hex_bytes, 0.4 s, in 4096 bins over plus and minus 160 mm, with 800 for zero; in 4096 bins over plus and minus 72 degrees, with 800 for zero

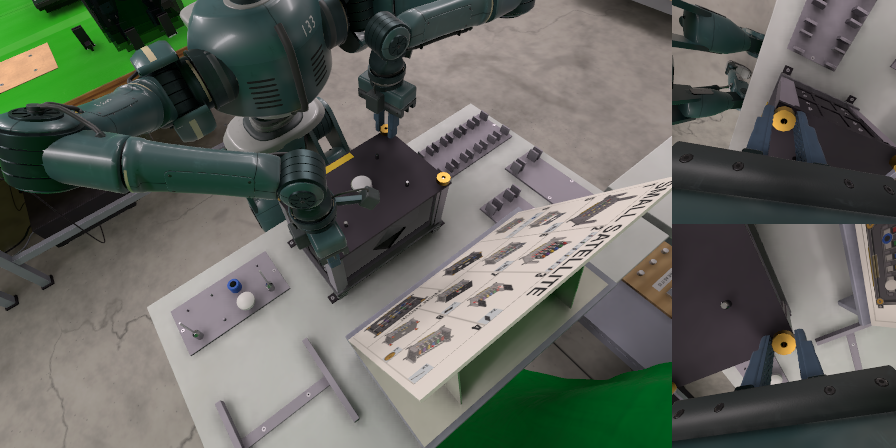R -74 570 297, 5 100 0, 42 -2 -91, 26. L 46 571 597, 0 100 0, 72 0 -70, 24. Base. Camera 763, -9 84 53, 99 11 0

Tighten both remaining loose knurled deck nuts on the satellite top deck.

8008018008097FF80BA2F8008017F4800800800A6F800800800
